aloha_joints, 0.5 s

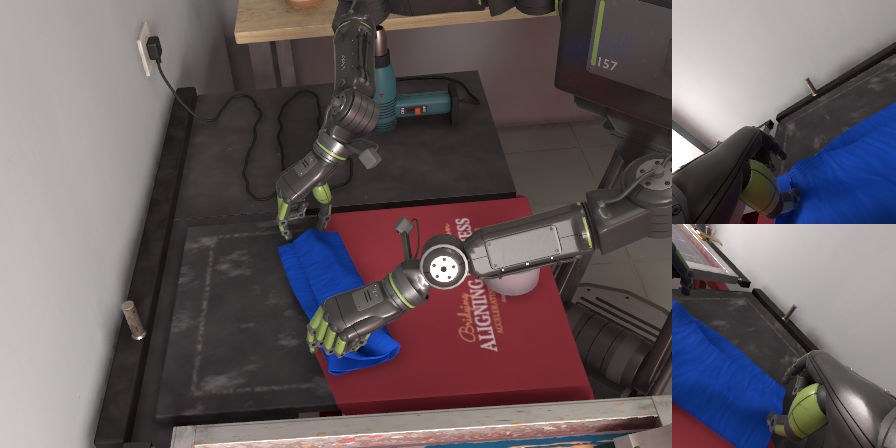R joints 68 65 -85 107 35 -63 82, 531 -348 54, 11 2 -99, 91 -40 9, 28, tips 15 17 124, 15 76 125, 7 44 74, -10 40 66, -22 39 60. L joints 73 -7 -94 38 -127 21 -143, 678 -140 39, 26 -22 -94, -80 49 -34, 28, tips 15 -17 124, 15 -77 125, 6 -44 74, -10 -41 66, -21 -39 60. Torso joints 396. Camera 1164 428 946, -50 -55 -66, -68 72 -8
[1.281, -0.121, -1.648, 0.659, -2.216, 0.370, -2.503, 0.29, 0.015, -0.017, 0.124, 0.015, -0.077, 0.125, 0.006, -0.044, 0.074, -0.010, -0.041, 0.066, -0.021, -0.039, 0.060, 1.195, 1.140, -1.480, 1.861, 0.611, -1.099, 1.423, 0.29, 0.015, 0.017, 0.124, 0.015, 0.076, 0.125, 0.007, 0.044, 0.074, -0.010, 0.040, 0.066, -0.022, 0.039, 0.060, 0.396]

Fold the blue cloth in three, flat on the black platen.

[1.243, -0.133, -1.601, 0.597, -2.418, 0.275, -2.371, 0.29, 0.015, -0.017, 0.124, 0.015, -0.077, 0.126, 0.006, -0.044, 0.074, -0.010, -0.040, 0.066, -0.021, -0.039, 0.059, 1.231, 1.165, -1.455, 1.906, 0.683, -1.149, 1.383, 0.29, 0.015, 0.017, 0.124, 0.014, 0.076, 0.125, 0.007, 0.044, 0.074, -0.010, 0.041, 0.065, -0.021, 0.039, 0.060, 0.396]
